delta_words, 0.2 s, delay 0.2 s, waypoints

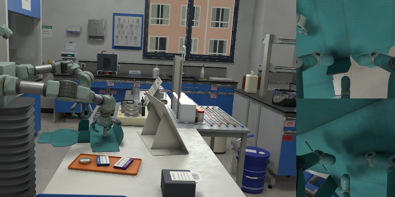R -246 522 1703, -17 88 45, -65 25 -72, 39, tips 0 -28 132, 23 12 132, -25 14 133. L -381 449 1761, -8 98 -16, -82 -16 -55, 47, tips 0 32 134, 27 -16 134, -27 -16 134. Base. Camera 1389, 1 17 98, 100 -5 0

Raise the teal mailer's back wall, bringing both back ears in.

R left 2 down 20 near 3 tipaway 2 ccw 1 tipleft 2 open 19t500500500i526512506m500500500 L right 2 down 2 away 12 tipaway 6 ccw 36 tipleft 9 close 6t500498499i499502499m500500498 B500500500
